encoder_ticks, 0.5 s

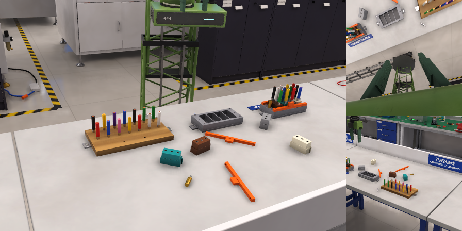R joints 5 25 125 0 30 -16, 660 -55 364, -1 0 -100, 19 -98 0, 69. Torso joints 816. Base. Camera 1832 -333 583, -87 17 -46, 16 98 6
2108,2333,3469,2047,2395,1865,69,816,0,0,2048

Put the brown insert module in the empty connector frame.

2103,2491,3337,2044,2363,1784,69,816,0,0,2048
